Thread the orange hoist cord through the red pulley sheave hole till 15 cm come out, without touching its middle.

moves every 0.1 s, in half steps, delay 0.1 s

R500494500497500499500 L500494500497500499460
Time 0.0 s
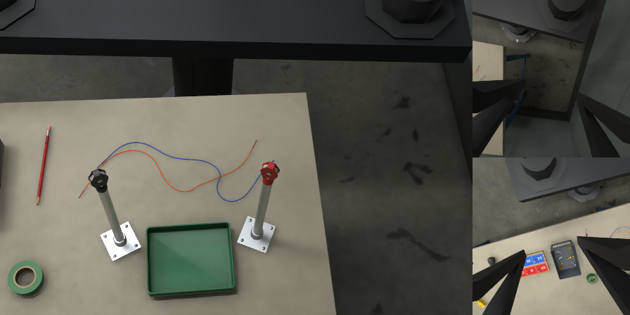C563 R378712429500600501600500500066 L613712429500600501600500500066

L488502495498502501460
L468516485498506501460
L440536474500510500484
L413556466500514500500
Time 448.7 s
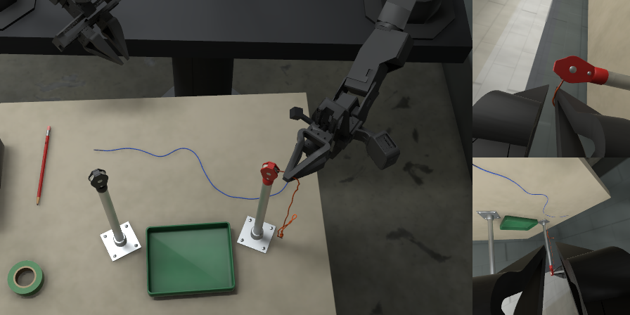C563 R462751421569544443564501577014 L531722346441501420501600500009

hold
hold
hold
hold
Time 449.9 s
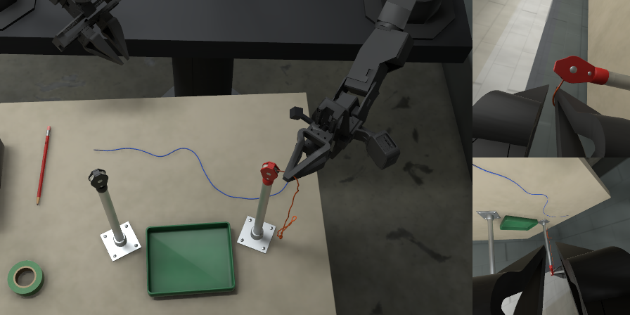C563 R462751421569544443564501577014 L531722346441501420501600500009

hold
hold
hold
hold
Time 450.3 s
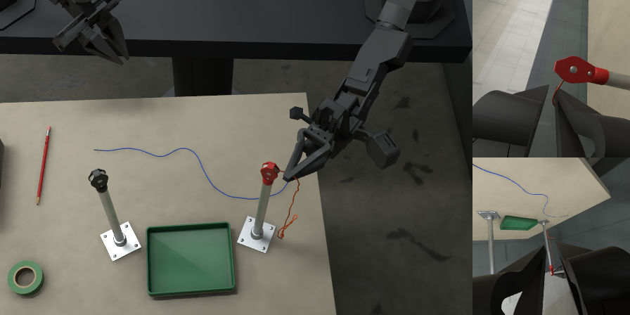C563 R462751421569544443564501577014 L531722346441501420501600500009

hold
hold
hold
hold
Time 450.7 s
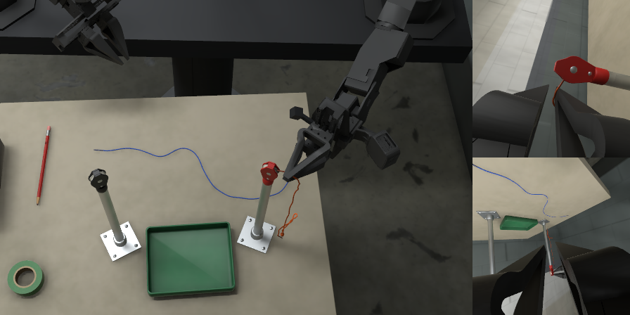C563 R462751421569544443564501577014 L531722346441501420501600500009

hold
hold
hold
hold
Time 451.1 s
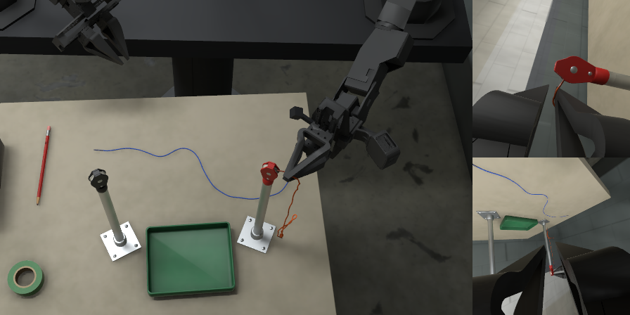C563 R462751421569544443564501577014 L531722346441501420501600500009

hold
hold
hold
hold
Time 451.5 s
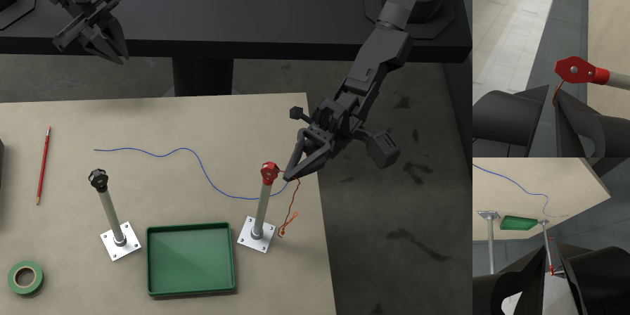C563 R462751421569544443564501577014 L531722346441501420501600500009

L502448508
L502452508
L498456510
L497460513493502504500
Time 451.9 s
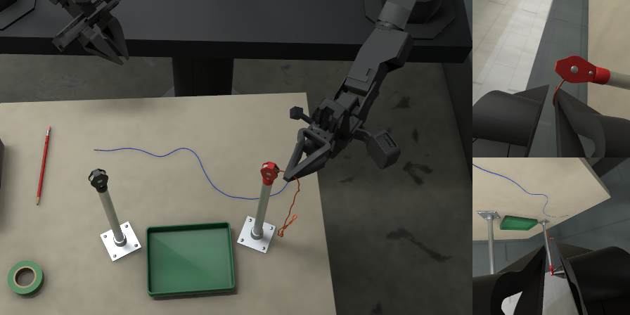C563 R462751421569544443564501577014 L531722346441500419501600499009

L498466514
L498468514
L498462514
L497456515
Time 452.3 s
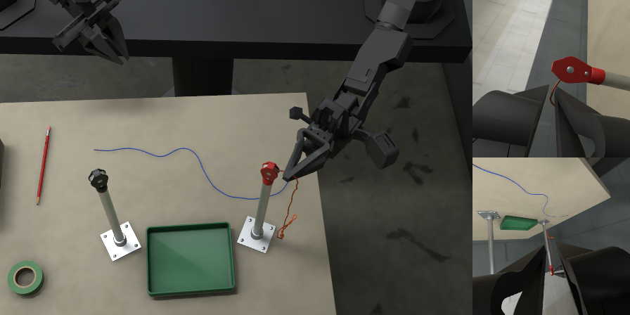C563 R462751421569544443564501577014 L531723347440501420501600500009

L495452516491500505500
L495452516
L495450516
hold
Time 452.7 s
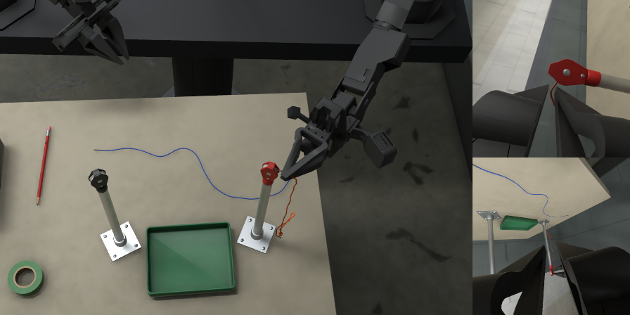C563 R462751421569544443564501577014 L530724348441501420501600500009

hold
L501450511
L501450511
hold
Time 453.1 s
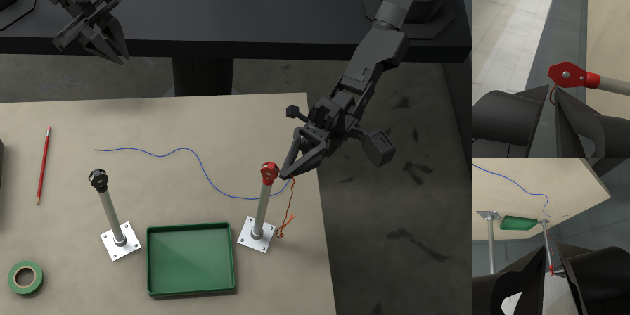C563 R462751421569544443564501577014 L530724348441501419501600500009

hold
hold
hold
hold
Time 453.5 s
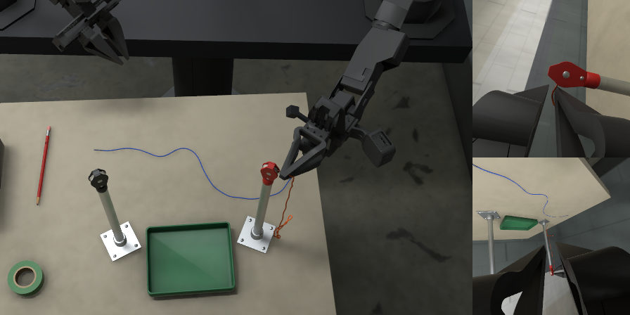C563 R462751421569544443564501577014 L530724348441501419501600500009

hold
hold
hold
hold
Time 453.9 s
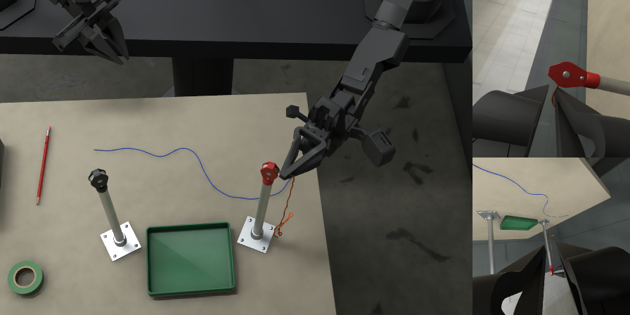C563 R462751421569544443564501577014 L530724348441501419501600500009

hold
hold
hold
hold
